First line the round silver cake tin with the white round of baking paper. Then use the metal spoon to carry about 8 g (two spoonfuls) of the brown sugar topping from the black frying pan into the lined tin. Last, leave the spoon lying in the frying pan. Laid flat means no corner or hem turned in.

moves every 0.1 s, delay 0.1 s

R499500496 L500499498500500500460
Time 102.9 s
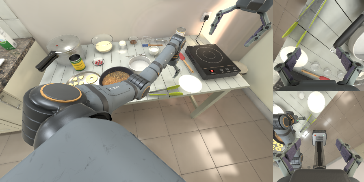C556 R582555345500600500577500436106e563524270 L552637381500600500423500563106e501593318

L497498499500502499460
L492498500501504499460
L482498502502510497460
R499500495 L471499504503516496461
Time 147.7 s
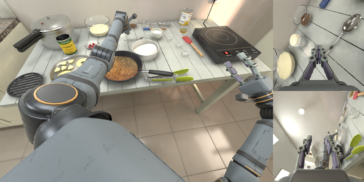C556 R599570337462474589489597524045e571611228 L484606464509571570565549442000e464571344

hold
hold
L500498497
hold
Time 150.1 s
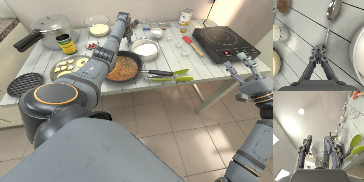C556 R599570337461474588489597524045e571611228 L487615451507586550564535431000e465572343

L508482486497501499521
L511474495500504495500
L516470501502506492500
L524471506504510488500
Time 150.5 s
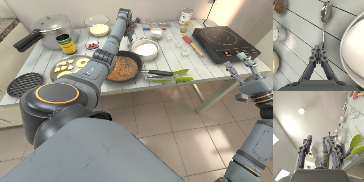C556 R599570337461474588489596524045e571611228 L490611448510588547563531429000e464574342

L529475508505512485500
L527481507505511486500
L521486505505509489500
L513491502503505493500
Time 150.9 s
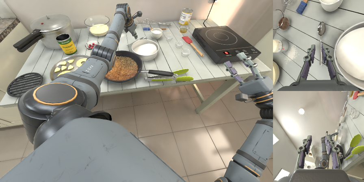C556 R599570337462474589489597524045e571611228 L498604450528583549559526423021e465571344

hold
hold
hold
L500498498
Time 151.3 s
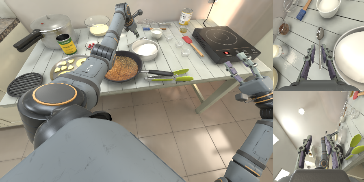C556 R599570337461474588489597524045e571611228 L501602451533581549557524422021e465570344

hold
L499499498500500500503
L499503497501502500503
L498508497501504499503
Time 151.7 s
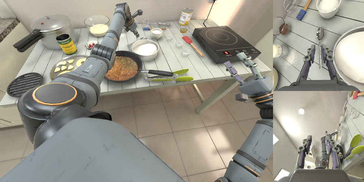C556 R599570337461474588489597524045e571611228 L501602451533581549557524422021e465570344

L498517496502508499503
L497524497503510498500
L499527499503509498500
L502524503
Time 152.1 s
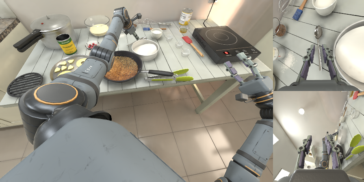C556 R599570337461474588489597524045e571611228 L500608451538579548551525418024e463571344

L504518504501503499500
L506512504
hold
hold
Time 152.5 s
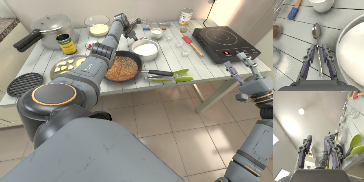C556 R599570337462474589489597524045e571611228 L501614453541578547548526416024e465569344

hold
hold
hold
hold
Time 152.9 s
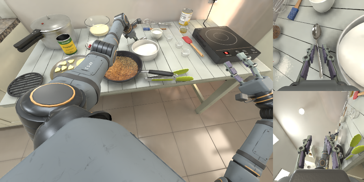C555 R599570337462474588489596524045e571611229 L501614453541578547548526416024e466566345

L501501498500500500476
hold
hold
hold
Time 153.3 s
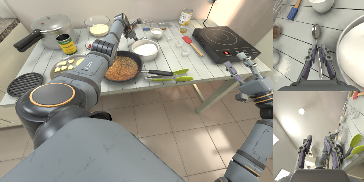C555 R599570338462474588489597524045e571611229 L502615453541578547548525416011e466566346

hold
hold
hold
hold
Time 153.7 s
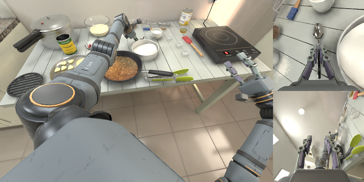C556 R599570337462474589489597524045e571611228 L502615453541578547548525416006e466566345

hold
hold
L499498496
hold
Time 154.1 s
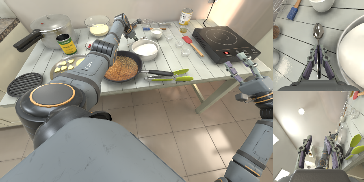C556 R599570337462474589489597524045e571611228 L502615453541578547548525416006e466566345

hold
hold
hold
hold
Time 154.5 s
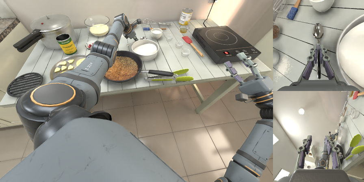C556 R599570337461474588489597524045e571611228 L501615453541578547548525416006e466567345

R500495499e501495502 L500494497e501496500
R500488498e501489502 L500487497e501489500
R500479498e501480502 L500478497e501481500
R500470498e502473502 L500469497e501474500
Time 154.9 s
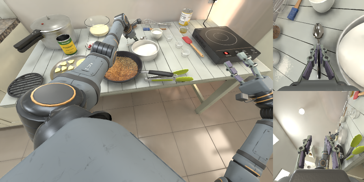C556 R599569337461474588489597524045e571611228 L501614453541578547548525416006e466567345

R500464498e502469503 L500463497e501471500
R500465498e502469503 L500464497e501470500
R500468498e501470502 L500467497e501470500
R500471499e501470502 L500470497e501470500
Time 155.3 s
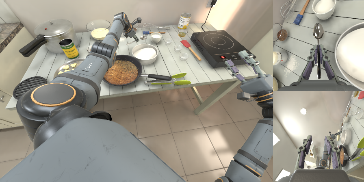C557 R599573335461474588489597524045e572617226 L500618449540578548549526417006e465574341

R500470499e501470502 L500469497e501469500
R500471499e500470502 L499470497e502469500
R500471498e501470501 L499470497e502469501
R500471498e501470501 L499470497e502469501
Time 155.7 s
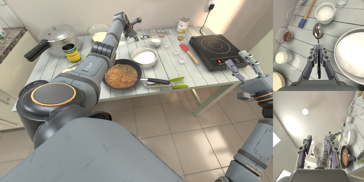C556 R599570338460474588489597524045e573613228 L500614451540578548550525417006e466570343

R500474498e500471501 L500472497e502469500
R500479498e499473500 L500478497e503471501
hold
hold
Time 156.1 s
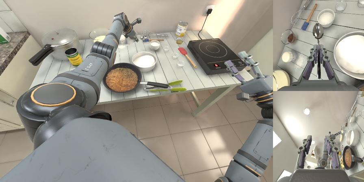C556 R599574334460474588489597524045e573616225 L500618448540578548549525417006e466573340

hold
hold
hold
hold
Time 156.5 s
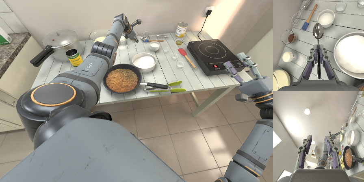C556 R600575336461474588489597524045e572616226 L501620451540578547549525416006e466572342

R497502498499498499460 L497497491500503501500
R494508498498495498460 L493497484499506502500
R487518499496489496460 L487498471498512504500
R481527500495485494500 L481498458497518505500
